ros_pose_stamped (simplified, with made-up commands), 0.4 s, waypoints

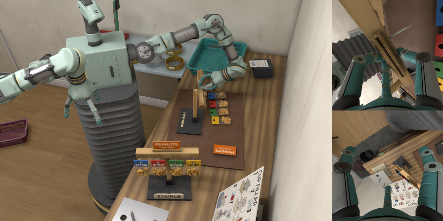R 379 -55 1183, 0 0 -100, 0 100 0, 142, tips 0 -82 147, 71 41 147, -71 41 147. L -1 526 895, -31 -74 -59, -6 64 -77, 23, tips 0 31 147, 8 -12 141, -8 -11 142. Base. Camera 1283 119 1950, -73 11 -68, 20 98 -5
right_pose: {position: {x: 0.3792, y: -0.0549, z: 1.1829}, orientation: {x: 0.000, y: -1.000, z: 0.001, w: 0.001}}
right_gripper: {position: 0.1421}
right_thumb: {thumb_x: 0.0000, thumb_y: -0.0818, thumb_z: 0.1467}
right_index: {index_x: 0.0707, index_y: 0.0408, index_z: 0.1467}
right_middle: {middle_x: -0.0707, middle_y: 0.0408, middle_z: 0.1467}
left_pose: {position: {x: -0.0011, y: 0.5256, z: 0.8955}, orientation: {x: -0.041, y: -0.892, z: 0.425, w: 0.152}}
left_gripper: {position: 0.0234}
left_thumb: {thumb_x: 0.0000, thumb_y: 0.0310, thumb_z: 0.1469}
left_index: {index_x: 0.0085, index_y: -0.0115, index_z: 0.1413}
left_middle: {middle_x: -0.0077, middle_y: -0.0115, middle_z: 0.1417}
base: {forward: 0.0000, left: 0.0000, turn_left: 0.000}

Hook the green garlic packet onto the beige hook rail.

right_pose: {position: {x: 0.3793, y: -0.0549, z: 1.1828}, orientation: {x: 0.000, y: -1.000, z: 0.001, w: 0.001}}
left_pose: {position: {x: 0.0137, y: 0.5509, z: 0.8903}, orientation: {x: -0.024, y: -0.861, z: 0.487, w: 0.146}}
left_gripper: {position: 0.0089}
left_thumb: {thumb_x: 0.0000, thumb_y: 0.0127, thumb_z: 0.1396}
left_index: {index_x: 0.0053, index_y: -0.0032, index_z: 0.1381}
left_middle: {middle_x: -0.0048, middle_y: -0.0016, middle_z: 0.1383}
base: {forward: 0.0001, left: -0.0001, turn_left: 0.000}
